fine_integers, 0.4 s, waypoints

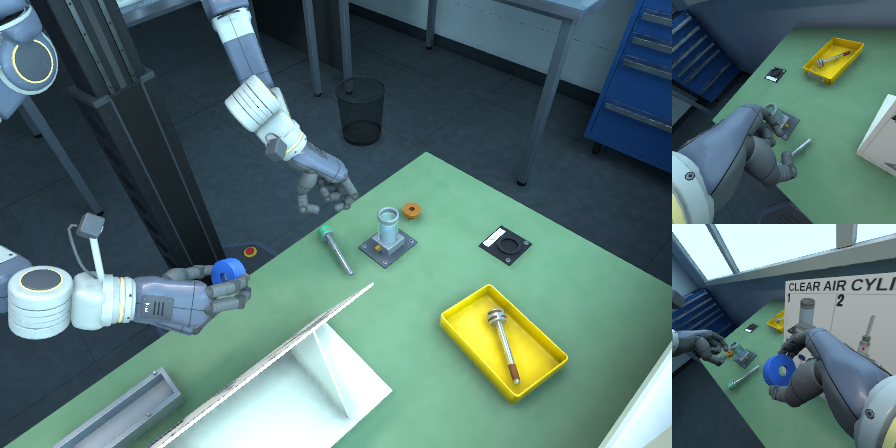R 505 -217 200, -15 80 -58, 98 18 0, 46, tips 15 15 124, 24 76 125, 7 77 125, -10 43 56, -22 42 51. L 511 12 148, 11 -24 -96, -67 -74 11, 14, tips 17 -26 106, 17 -67 107, 6 -44 74, -10 -41 65, -22 -39 59. Base. Camera 925 -411 751, -46 50 -73, 78 62 -7
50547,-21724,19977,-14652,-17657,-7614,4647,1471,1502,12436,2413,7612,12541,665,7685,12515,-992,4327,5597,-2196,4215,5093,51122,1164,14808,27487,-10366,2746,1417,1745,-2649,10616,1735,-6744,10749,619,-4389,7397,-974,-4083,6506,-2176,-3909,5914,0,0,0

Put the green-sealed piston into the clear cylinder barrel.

50544,-21724,19994,-14653,-17666,-7614,3146,1770,4908,11525,2195,5984,12224,613,5965,11975,-1014,4271,5579,-2144,4173,5124,52957,2784,3782,30783,-7217,-2189,1428,1737,-2604,10581,1715,-6686,10736,620,-4398,7424,-977,-4043,6548,-2141,-3912,5902,-3,-1,-2
